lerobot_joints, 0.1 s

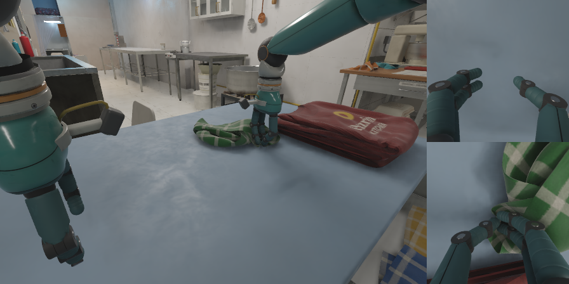R joints 76 62 -97 46 113 -66 9, 532 -503 817, -1 0 -100, 97 -24 -1, 0, tips 0 -5 145, 12 6 146, -12 5 147. L joints 68 19 -56 95 58 -102 77, 419 -28 885, 10 -3 -99, -99 1 -10, 50, tips 0 34 145, 12 -33 146, -12 -33 147. Torso joints 488. Base. Head -37 26. Camera 181 -55 1077, 72 -54 -43, -60 -80 0
{"right_j1.pos": 75.7, "right_j2.pos": 61.5, "right_j3.pos": -96.6, "right_j4.pos": 45.6, "right_j5.pos": 113.1, "right_j6.pos": -65.5, "right_j7.pos": 9.1, "right_grip.pos": 0, "right_thumb_x.pos": 0.0, "right_thumb_y.pos": -5.4, "right_thumb_z.pos": 145.3, "right_index_x.pos": 11.5, "right_index_y.pos": 6.5, "right_index_z.pos": 146.4, "right_middle_x.pos": -11.5, "right_middle_y.pos": 4.8, "right_middle_z.pos": 146.8, "left_j1.pos": 67.9, "left_j2.pos": 19.4, "left_j3.pos": -55.5, "left_j4.pos": 95.2, "left_j5.pos": 58.1, "left_j6.pos": -102.0, "left_j7.pos": 77.0, "left_grip.pos": 40, "left_thumb_x.pos": 0.0, "left_thumb_y.pos": 34.1, "left_thumb_z.pos": 145.4, "left_index_x.pos": 11.5, "left_index_y.pos": -33.2, "left_index_z.pos": 146.4, "left_middle_x.pos": -11.5, "left_middle_y.pos": -33.0, "left_middle_z.pos": 147.0, "t1.pos": 488.1, "forward.pos": 0.0, "left.pos": 0.0, "turn_left.pos": 0.0, "pan.pos": -37.2, "tilt.pos": 25.8}

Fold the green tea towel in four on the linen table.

{"right_j1.pos": 76.0, "right_j2.pos": 61.8, "right_j3.pos": -96.5, "right_j4.pos": 45.9, "right_j5.pos": 113.0, "right_j6.pos": -65.8, "right_j7.pos": 9.2, "right_grip.pos": 0, "right_thumb_x.pos": 0.0, "right_thumb_y.pos": 20.1, "right_thumb_z.pos": 130.2, "right_index_x.pos": 11.5, "right_index_y.pos": -13.3, "right_index_z.pos": 136.7, "right_middle_x.pos": -11.5, "right_middle_y.pos": -15.4, "right_middle_z.pos": 136.3, "left_j1.pos": 68.0, "left_j2.pos": 19.4, "left_j3.pos": -55.5, "left_j4.pos": 95.2, "left_j5.pos": 58.1, "left_j6.pos": -102.0, "left_j7.pos": 77.0, "left_grip.pos": 39, "left_thumb_x.pos": 0.0, "left_thumb_y.pos": 33.8, "left_thumb_z.pos": 145.4, "left_index_x.pos": 11.5, "left_index_y.pos": -32.9, "left_index_z.pos": 146.3, "left_middle_x.pos": -11.5, "left_middle_y.pos": -33.4, "left_middle_z.pos": 146.8, "t1.pos": 487.8, "forward.pos": -0.2, "left.pos": 0.0, "turn_left.pos": 0.0, "pan.pos": -37.2, "tilt.pos": 25.8}
